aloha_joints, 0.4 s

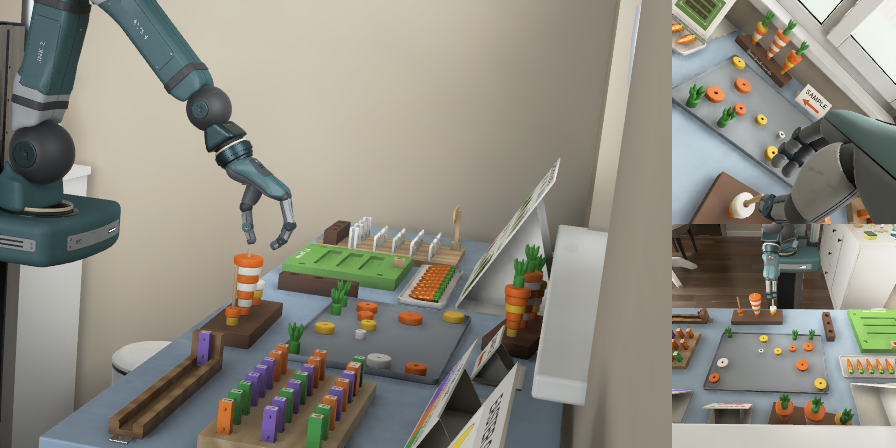R joints 6 1 134 8 0, 492 -28 139, 0 0 -100, 99 -10 0, 30, tips 15 24 124, 24 69 125, 6 69 125. Torso joints 487. Base. Camera 1016 -1806 515, -22 96 -18, 97 24 10
[0.099, 0.012, 2.342, 0.141, 0.002, 0.31, 0.015, 0.024, 0.124, 0.024, 0.069, 0.125, 0.006, 0.069, 0.125, 0.487, 0.000, 0.000, 0.000]

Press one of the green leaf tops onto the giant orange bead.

[-0.005, 0.174, 2.171, 0.152, 0.003, 0.31, 0.015, 0.024, 0.124, 0.024, 0.068, 0.125, 0.006, 0.069, 0.125, 0.487, 0.000, 0.000, 0.000]
